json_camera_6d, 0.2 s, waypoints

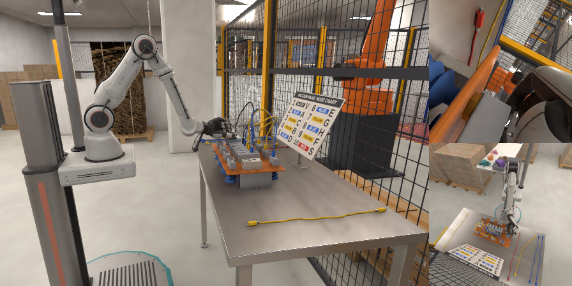R 120 -41 1417, 98 20 3, 2 -25 97, 0, tips 23 51 154, 26 79 157, 9 64 89, -14 61 80, -31 59 73. Base. Camera 1368, -1 -96 -28
{"arm": {"position": [0.120, -0.041, 1.417], "rotation": [-0.199, 0.948, 0.247, 0.019, -0.249, 0.968], "gripper": 0.000, "thumb": [0.023, 0.051, 0.154], "index": [0.026, 0.079, 0.157], "middle": [0.009, 0.064, 0.089], "ring": [-0.014, 0.061, 0.080], "little": [-0.031, 0.059, 0.073]}, "base": [0.000, 0.000, 0.000]}

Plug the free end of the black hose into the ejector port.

{"arm": {"position": [0.121, -0.042, 1.416], "rotation": [-0.197, 0.949, 0.245, 0.019, -0.246, 0.969], "gripper": 0.001, "thumb": [0.023, 0.049, 0.154], "index": [0.026, 0.081, 0.157], "middle": [0.009, 0.064, 0.090], "ring": [-0.015, 0.062, 0.079], "little": [-0.030, 0.059, 0.073]}, "base": [0.000, 0.000, 0.000]}
